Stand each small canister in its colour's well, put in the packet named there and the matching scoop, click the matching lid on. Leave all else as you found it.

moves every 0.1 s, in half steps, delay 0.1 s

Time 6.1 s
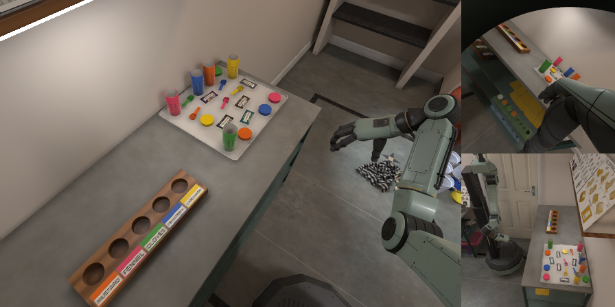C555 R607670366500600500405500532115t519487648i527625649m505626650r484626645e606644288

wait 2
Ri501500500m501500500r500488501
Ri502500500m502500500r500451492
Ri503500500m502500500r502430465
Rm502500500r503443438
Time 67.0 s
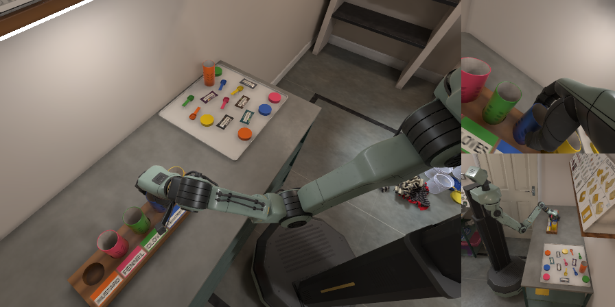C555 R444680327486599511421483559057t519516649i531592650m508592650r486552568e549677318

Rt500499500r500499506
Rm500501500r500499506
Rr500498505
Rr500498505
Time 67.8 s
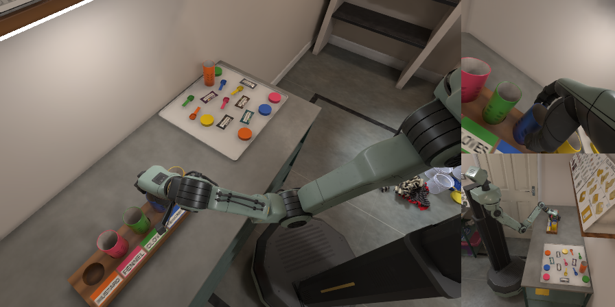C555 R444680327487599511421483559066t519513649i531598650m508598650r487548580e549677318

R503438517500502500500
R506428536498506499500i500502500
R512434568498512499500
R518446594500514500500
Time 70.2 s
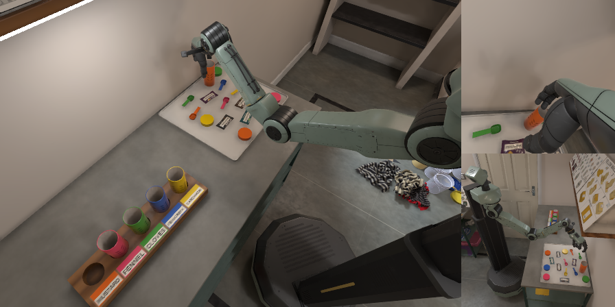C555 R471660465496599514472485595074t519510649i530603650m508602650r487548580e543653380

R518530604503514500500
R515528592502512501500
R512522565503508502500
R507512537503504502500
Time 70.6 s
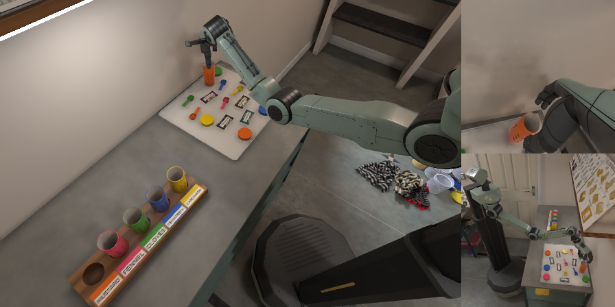C555 R476667488498599515482485597074t519510649i530603650m508602650r487548580e544642391

R501506516
hold
hold
hold
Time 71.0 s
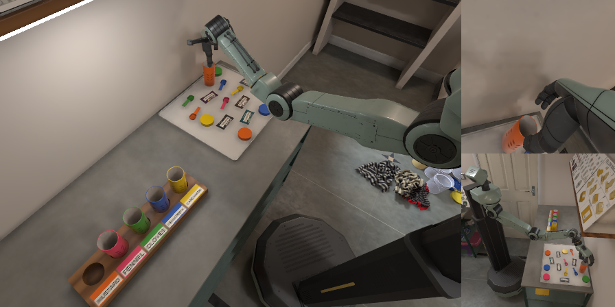C555 R476668491497599516483484597074t519510649i530603650m508602650r487548580e544640393

R500510497
R501524498
R500538500
R500546500503500500500
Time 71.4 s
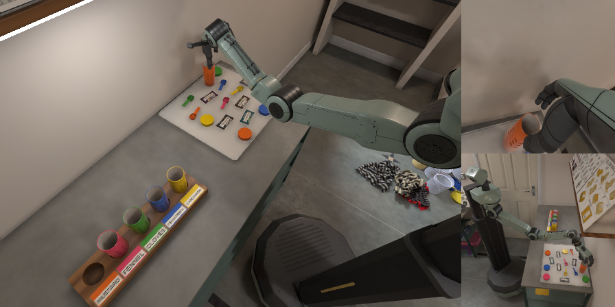C555 R476671491497599516483484597074t519510649i530603650m508602650r487548580e545641393

R500546500
R500536500
R500524500
R501514498
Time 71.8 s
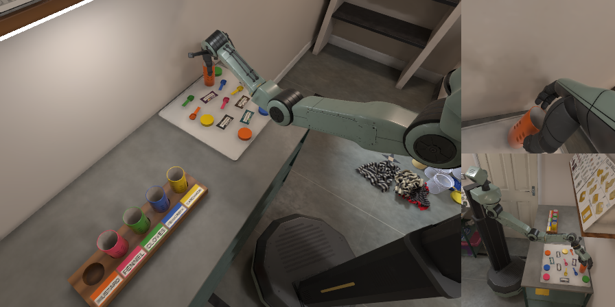C555 R476680491497598517483483597074t519510649i530603650m508602650r487548580e546644391

R500506500
hold
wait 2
Rt500504500i500496500m500496500
Rt500506500i500495500m500495500
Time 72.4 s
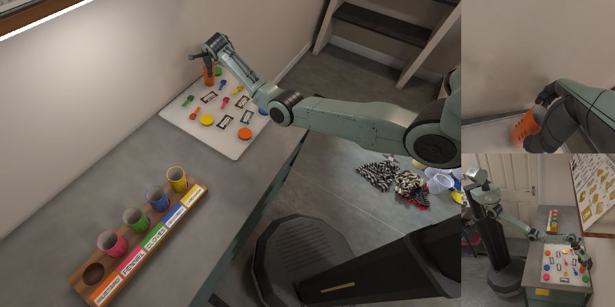C555 R476682491497598517483483597074t519510649i530603650m508602650r487548580e546645391

Ri500495500m500495500
Rt500505500i500495500m500495500
Rt500504500i500495500m500495500
Rt500504500i500495500m500495500
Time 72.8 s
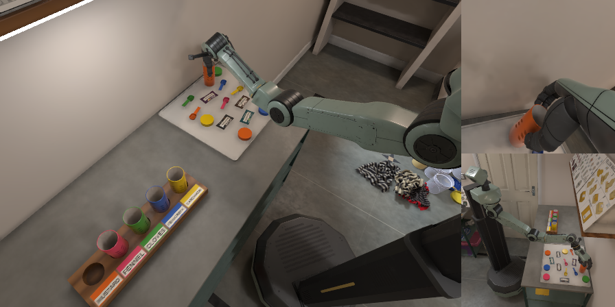C555 R476682491497598517483483597062t519516649i530597650m508596650r487548580e546645391

Rt500504500i500495500m500494500
Rt500504500i500495500m500494500
Rt500499500i500495500m500499500
Ri500499500
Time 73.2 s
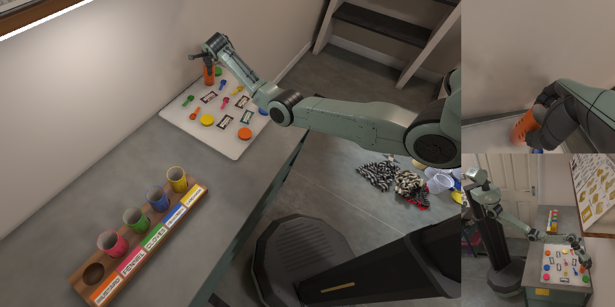C555 R476682491497598517483483597052t519519649i530590650m508590650r487548580e546645391

Rt500506500i500499500m500496499r500500499
Rt501514498i500497499m500493498r500500497
Rt501518498i499494499m500492498r500500496
Rt501516498i499493499m500492498r500500496
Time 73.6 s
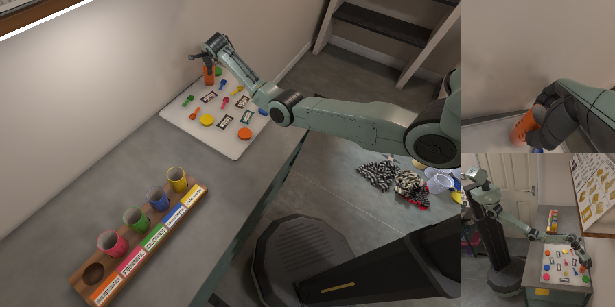C555 R476682491497598517483483597050t520520649i531589650m508589650r487548578e546645391

R500492497t501516498i499492499m500490498r500500497
R497482490r500500497
R489472467500496500500r500501497
R481462434500492500500
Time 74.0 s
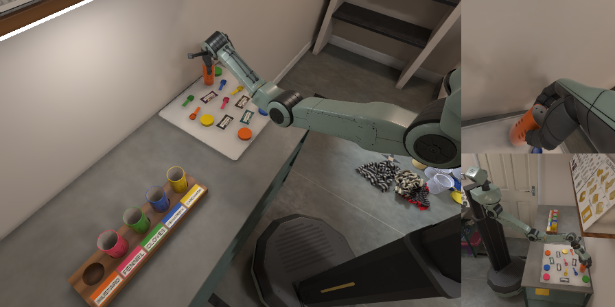C555 R475679489497598517483483597049t520520649i530588650m508589650r487548573e546645391

R471462407500488500500r500501497
R464468390498486499500
R461474383498486499500r500501497
R461476380498484499500
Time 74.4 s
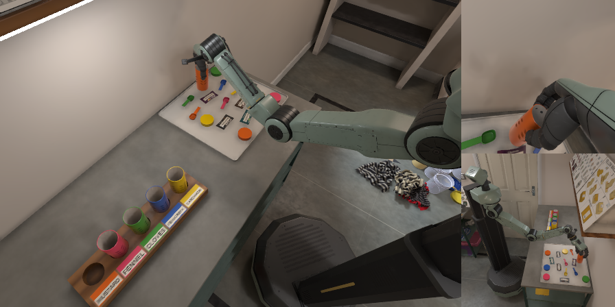C555 R469671468495598517474482595049t520520649i530588650m508589650r487550570e545653382

R461478380498484499500
R461478380498484499500r500501499
R461478380498484499500
R461478380497484498500
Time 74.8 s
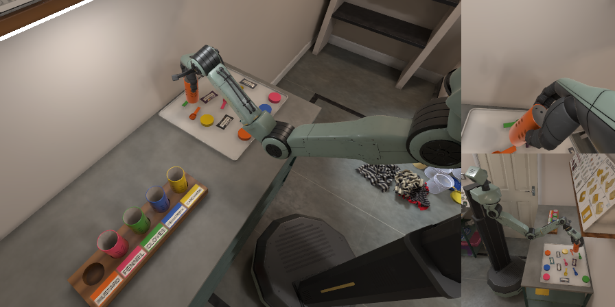C555 R460666442493598517463481591049t520520649i530588650m508589650r486551568e542660369

R461478380497484498500
R461480380498486499500
R461480380498486499500
R459478379498484499500
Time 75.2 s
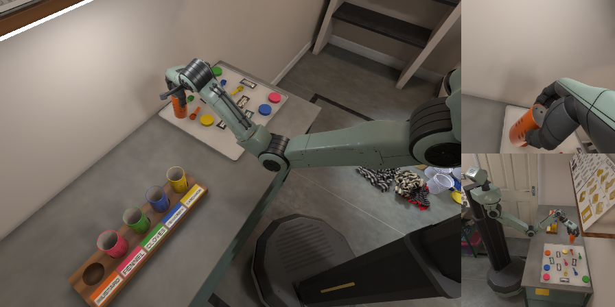C555 R451661416491598516453482586049t520520649i530588650m508589650r486551568e538663358

R461478380498484499500
R462480381498484499500
R461480380497484500500
R461480380497484500500
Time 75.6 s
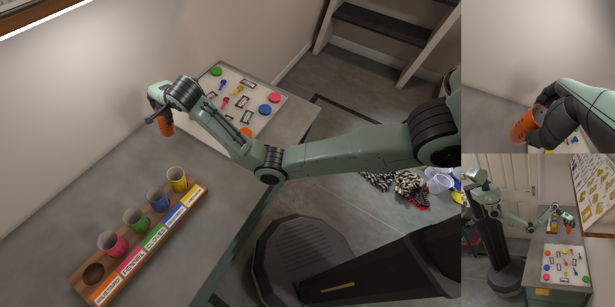C555 R443657389490598514443483580049t520520649i530588650m508589650r486551568e533662346

R461480383500484500500
R461480383500486500500
R462480381498486499500
R462482381498484499500
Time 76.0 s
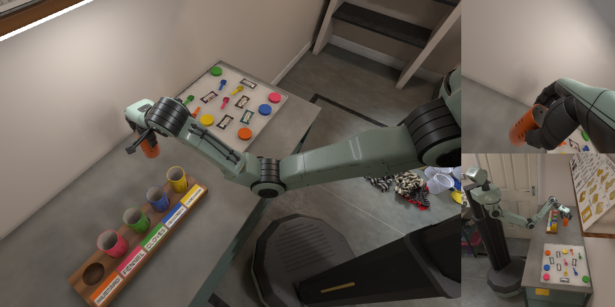C555 R434652363489598513434483573049t520520649i530588650m508589650r486551568e529659334

R461482383499484502500
R461484383499484502500
R462484381500484500500
R462486381500484500500
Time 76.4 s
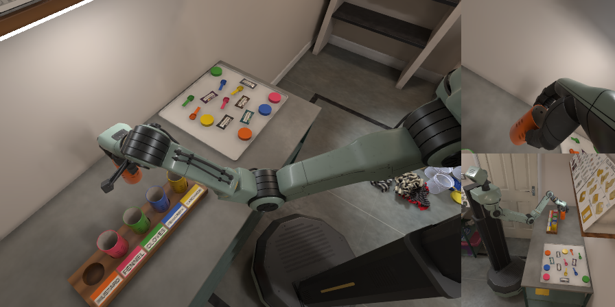C555 R425649336487599512426483565049t520520649i530587650m508588650r486551568e524653321

R462488381499484502500
R462488381499484502500
R462492381497486500500t500517497i500495499
R462496381499484502500
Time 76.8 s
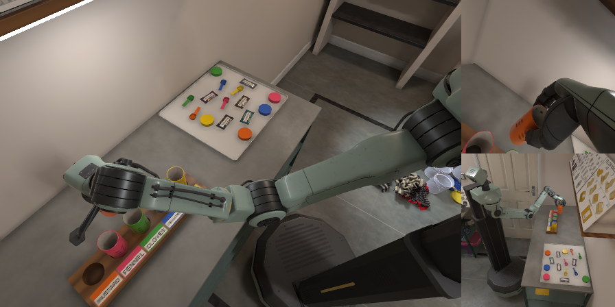C555 R416646310487599510419483555049t520520649i530587650m508588650r486551568e521645308

R463504384499484502500
R463512387499486502500
R469528403499486502500
R475548425498486503500
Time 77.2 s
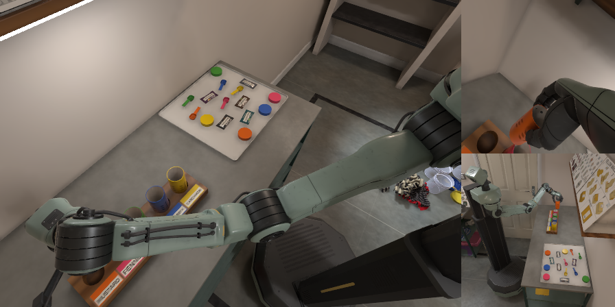C555 R408648284486599509413484546049t520521649i531588650m508589650r486551568e518634296

R484568451498488503500
R490584476499488502500
R496580492497490500500
R498558499
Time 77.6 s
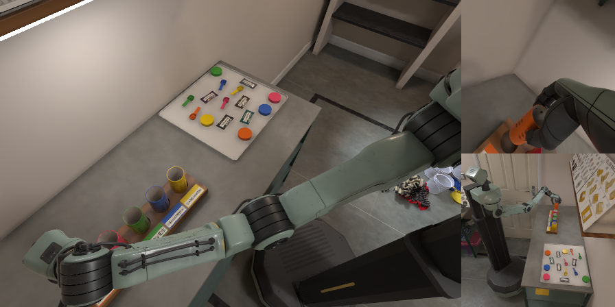C555 R405664274485599507409484538049t520521649i531588650m508589650r486551568e520634293

R500530503499498502500
R500512503
hold
hold
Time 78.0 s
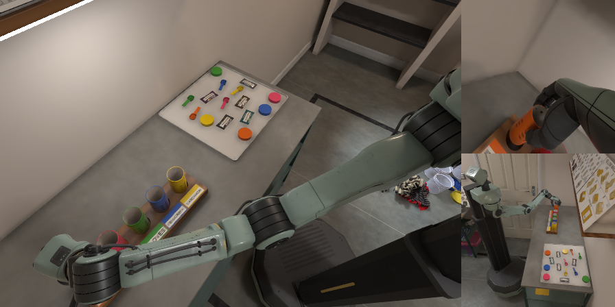C555 R405670274484599506408483537049t520521649i531588650m508589650r486551568e521638294

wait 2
R502506501501500498500
R502514501504500495500
R500522500504500495500
R500526500502500497500
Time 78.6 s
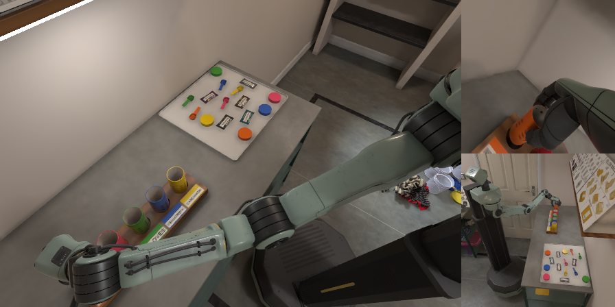C555 R405671274486599507408485536049t520521649i531588650m508589650r486551568e521637294

R502532501
R502532501
R499524502
R500512500
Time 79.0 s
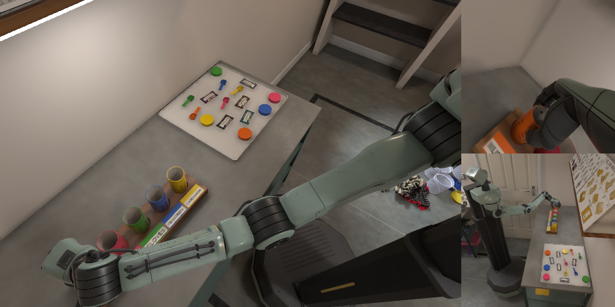C555 R405678274488599508408486536049t520520649i531588650m508589650r486551568e521637293

R500506500
hold
hold
R500500500
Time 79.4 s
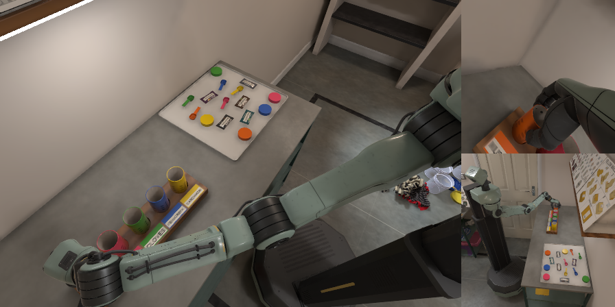C555 R405679274488599508408486536049t520521649i531588650m508589650r486551568e521637293

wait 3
Rt500510499i500496500m500494499
Rt500502500i500499500m500499500
Rt500499500i500501500m500501500
hold
Rt500499500i500501500m500501500
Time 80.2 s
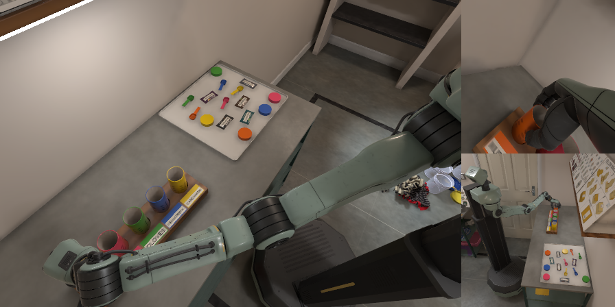C555 R405679274488599508408486536052t520519649i531589650m508591651r486551568e521637293

Ri500501500
Rt500496500i500504500m500504500
Rt500493500i500508500m500508499r500498505
Rt500495500r500499506
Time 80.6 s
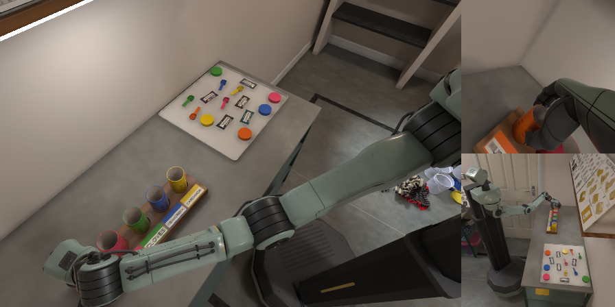C555 R405679274488599508408486536057t520516649i531592650m508593651r487551568e521637293

Rt500499500r500499506
Rm500501500r500499506
Rr500499506
Rm500499500r500499504
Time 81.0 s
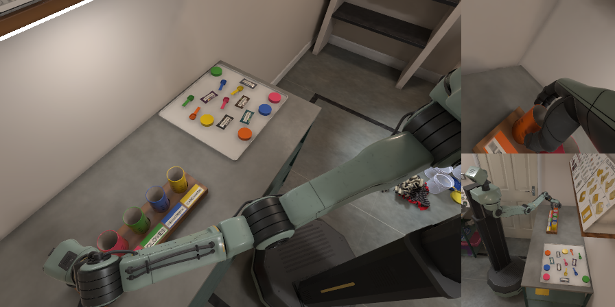C555 R405679274488599508408485536065t520514649i531598650m508599650r487549577e521637293

hold
hold
R500490500
R500478503
R500464503
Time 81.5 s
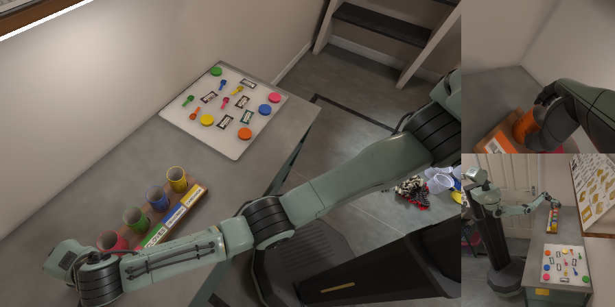C555 R405679274488599508408485536065t520514649i531598650m508598650r487548579e521637293

R502456501
R500458500
R500472500
R500486500
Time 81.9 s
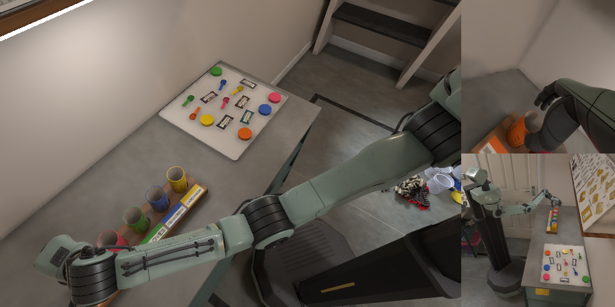C555 R405670274487599508408485536065t520514649i531598650m508598650r487548579e520635293

hold
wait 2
Rt500497500i498505501m499494498
Rt500489501i495514501m498478487
Rt500480500i493518500m498462466
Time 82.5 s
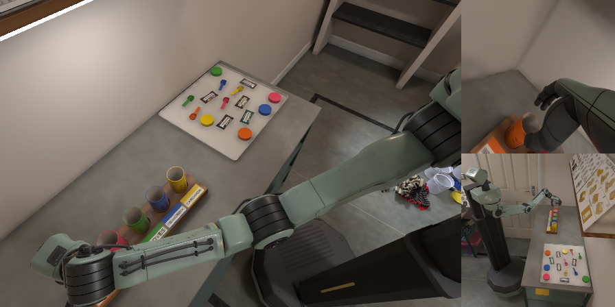C555 R405668274488599508408485536065t520513649i531599650m508597649r487548579e520634293

Rt500478499i493517499m500464451
Rt500485498i493514498m500482460
Ri497507498m501494477
Ri498503499m501498490
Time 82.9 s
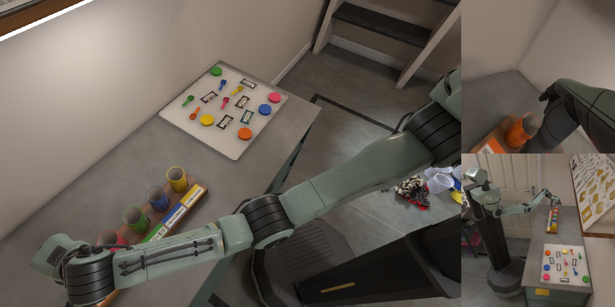C555 R405668274488599508408485536080t519489648i522622650m507554599r487548579e520634293

hold
R502498504t500501500i499498500
R513494519500502497500t500504501i499493501
R525492540t500508501i499490501
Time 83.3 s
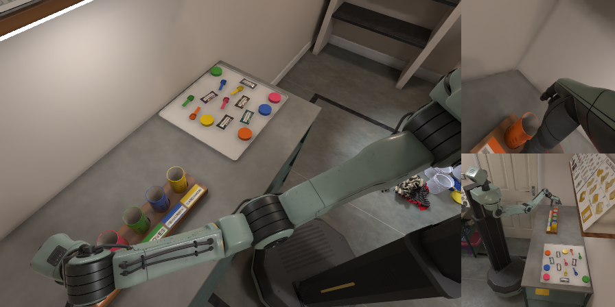C555 R405668275488599508408485536081t519488648i520624649m508552590r487548579e520635293

R536490563498504496500t500510501i500490501
R547486578497506493500t500511500i500490500
R555486591499508492500t500510500i500490500
R561488603499508492500t500510500i500490498
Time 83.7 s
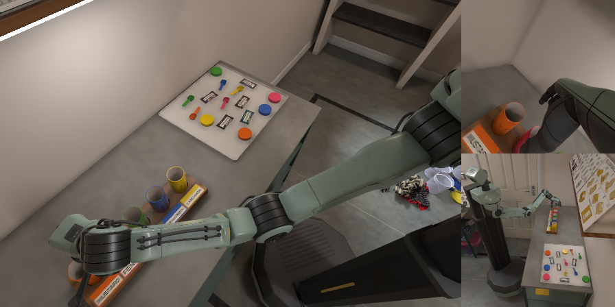C555 R413666287491599507409488539063t520499649i519610650m508552589r487548579e523645300

R565492611497508490500t500509499i500490492
R568496614497506490500t500510493i501490487
R568502614497506490500t501511485i502491483
R567506612497506490500t502510482i501497492
